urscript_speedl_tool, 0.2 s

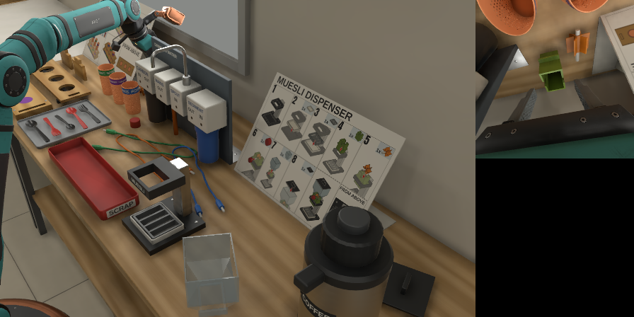R -281 696 1561, 34 91 24, -58 0 81, 74. Base. Camera 835, 0 57 82, 100 0 0

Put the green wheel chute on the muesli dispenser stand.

speedl(in_tool([0.004, -0.002, 0.025, 0.00, 0.00, 0.00]), a=5)
rq_move(84)
set_base([0.000, 0.000, 0.00])
